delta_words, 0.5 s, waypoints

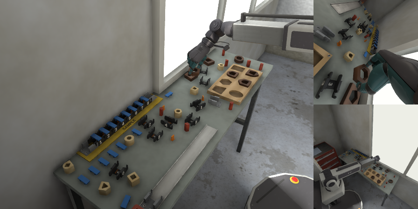R 192 669 1136, -17 96 21, -71 3 -70, 27, tips 15 13 122, 15 78 123, 7 33 70, -8 28 64, -17 31 57. Base. Camera 761, 0 62 79, 100 0 0

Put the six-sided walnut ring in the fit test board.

R right 147 down 9 tipaway 5 cw 18 tipright 2 close 15t502521496i502479497m500500500r500500499l500500501 B500500500
